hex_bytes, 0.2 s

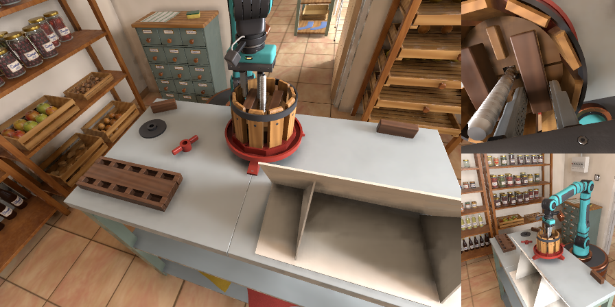R 25 342 534, 0 100 -1, -95 0 31, 30. Camera 508, -8 74 67, 99 10 0

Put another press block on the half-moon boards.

800800800800800800A19
